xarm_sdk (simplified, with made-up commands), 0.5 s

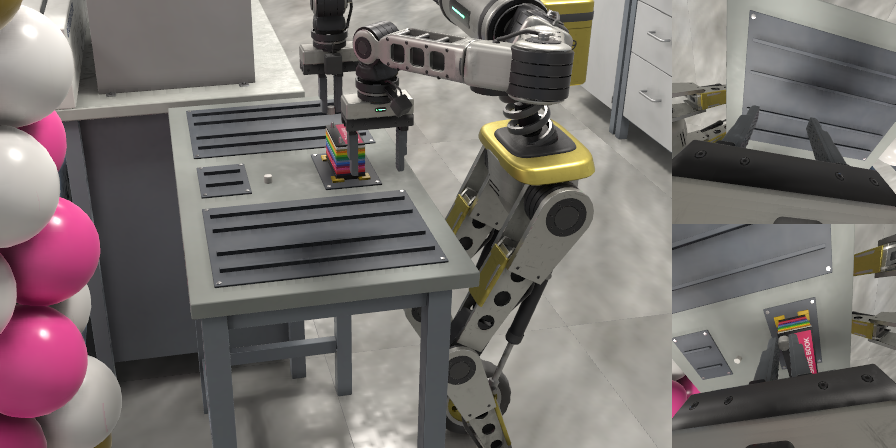R 348 -58 113, 0 0 -100, -100 1 0, 15. L 332 267 123, 0 0 -100, 100 -1 0, 67. Base. Camera 678 1692 765, -17 -87 -46, -98 20 -1
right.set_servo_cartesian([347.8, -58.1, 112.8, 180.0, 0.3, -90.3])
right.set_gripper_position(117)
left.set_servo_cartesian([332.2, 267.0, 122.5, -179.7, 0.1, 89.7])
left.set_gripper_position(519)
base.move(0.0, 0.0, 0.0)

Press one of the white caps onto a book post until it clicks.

right.set_servo_cartesian([347.8, -44.1, 100.5, 180.0, 0.3, -90.3])
right.set_gripper_position(0)
left.set_servo_cartesian([332.3, 266.9, 122.5, -179.7, 0.1, 89.7])
